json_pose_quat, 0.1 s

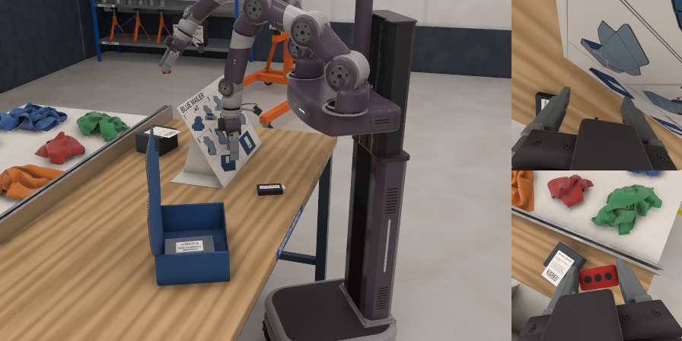R 518 -544 281, 56 2 -83, 4 -100 0, 61. L 344 -70 100, 0 1 -100, -8 -100 -1, 84. Base. Camera 667 1672 821, -20 -89 -41, -97 23 -1
{"right": {"position": [0.518, -0.544, 0.281], "rotation": [0.006, -0.956, -0.021, -0.291], "gripper": 0.061}, "left": {"position": [0.344, -0.070, 0.100], "rotation": [0.003, -0.999, 0.038, 0.002], "gripper": 0.084}, "base": [0.000, 0.000, 0.000]}

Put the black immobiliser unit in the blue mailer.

{"right": {"position": [0.518, -0.546, 0.280], "rotation": [0.006, -0.956, -0.021, -0.292], "gripper": 0.051}, "left": {"position": [0.345, -0.071, 0.100], "rotation": [0.003, -0.999, 0.039, 0.002]}, "base": [-0.002, 0.004, -0.001]}
